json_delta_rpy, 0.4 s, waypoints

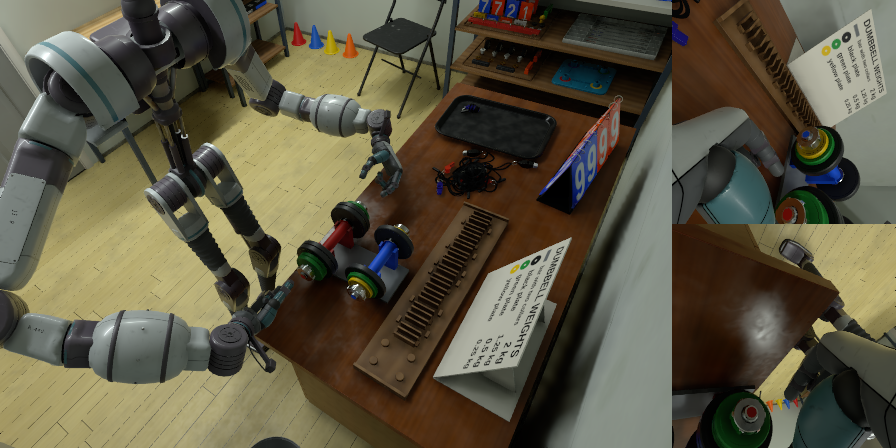R 454 -168 128, 1 100 0, -61 1 -79, 42, tips 21 15 153, 21 101 155, 8 54 92. L 457 295 123, 1 -100 1, -86 0 52, 43, tips 21 -15 153, 22 -101 154, 9 -55 93. Base. Camera 990 -549 1090, -42 50 -75, 82 56 -9

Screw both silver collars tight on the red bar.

{"right": {"position": {"x": -0.2, "y": -17.1, "z": 31.5}, "rotation": {"roll": 0.2, "pitch": 0.1, "yaw": 0.3}, "thumb": {"thumb_x": 0.0, "thumb_y": -0.4, "thumb_z": 0.0}, "index": {"index_x": 0.0, "index_y": 0.2, "index_z": 0.0}, "middle": {"middle_x": 0.0, "middle_y": 0.4, "middle_z": -0.3}}, "left": {"position": {"x": 0.2, "y": 17.0, "z": 31.4}, "rotation": {"roll": -0.1, "pitch": 0.0, "yaw": -0.1}, "thumb": {"thumb_x": 0.1, "thumb_y": 0.4, "thumb_z": 0.0}, "index": {"index_x": 0.0, "index_y": -0.2, "index_z": 0.0}, "middle": {"middle_x": 0.0, "middle_y": 0.0, "middle_z": -0.3}}}
